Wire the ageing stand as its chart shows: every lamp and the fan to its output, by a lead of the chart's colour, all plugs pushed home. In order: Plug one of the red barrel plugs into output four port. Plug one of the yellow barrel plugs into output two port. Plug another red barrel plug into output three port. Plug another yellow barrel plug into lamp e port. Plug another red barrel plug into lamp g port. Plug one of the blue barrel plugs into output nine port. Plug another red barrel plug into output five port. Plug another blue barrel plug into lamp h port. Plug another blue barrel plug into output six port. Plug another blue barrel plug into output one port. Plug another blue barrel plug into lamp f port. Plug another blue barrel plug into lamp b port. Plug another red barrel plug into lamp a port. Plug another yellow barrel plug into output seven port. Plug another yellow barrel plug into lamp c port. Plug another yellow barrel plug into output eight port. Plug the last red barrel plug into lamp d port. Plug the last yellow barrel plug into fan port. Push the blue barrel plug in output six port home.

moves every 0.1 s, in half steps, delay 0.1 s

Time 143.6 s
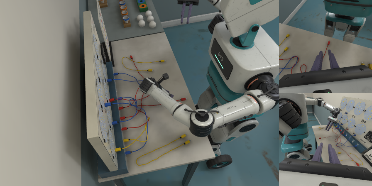C554 R559700523477550416404500527024e634706556 L531750425550582529549500413024e545684349

L557562534501560502500
L550556529500546500500
L537542520498526501500
L521526510
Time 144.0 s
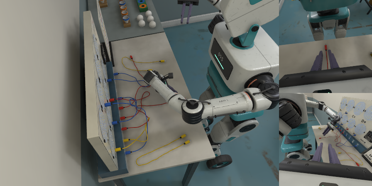C554 R559700524477550416404500527024e634706556 L541761431557582510518500402024e543690361

L509510504500502500500
hold
hold
hold
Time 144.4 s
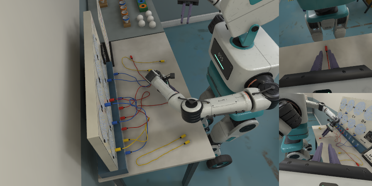C554 R559700523477550416404500527024e634706556 L543763432557582509515500401024e543691364

L513514498501502502500
L526530498
L531536500500502500500
L530534501500502500500
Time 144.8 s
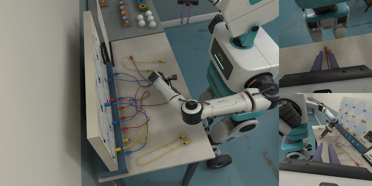C554 R559700523477550416404500527024e634706556 L547768432557582508514500401024e543694362

L525530501
L519520502
hold
L502504499
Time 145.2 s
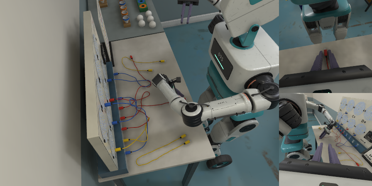C554 R559700523477550416404500527024e634706556 L551772432556582508514500401024e544696361

hold
L500500500
L500498500500500500476
hold
L500500500
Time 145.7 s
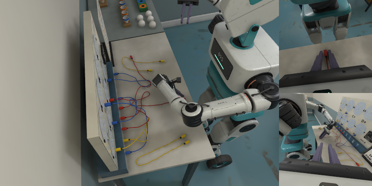C554 R559700523477550416404500527024e634706556 L551773432556582508514500401024e544696361

hold
hold
hold
L496482497500496500500
L490462489500490500500
